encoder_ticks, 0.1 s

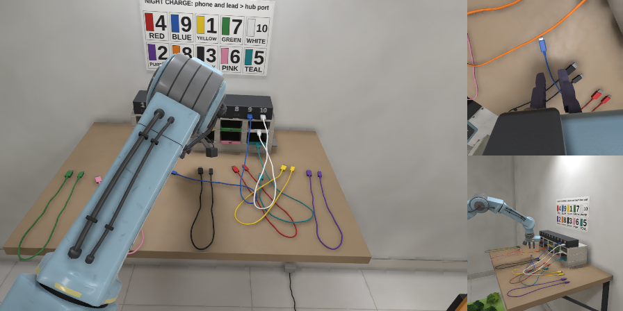R joints 8 54 30 75 -26 59 -81, 685 140 90, 4 28 -96, 99 -15 0, 19. Torso joints 537. Camera 15 -242 609, 78 27 -56, 36 -93 5
2139,2658,2391,2900,1750,2720,1122,19,537

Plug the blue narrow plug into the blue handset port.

2207,2688,2465,2957,1818,2620,1087,19,537
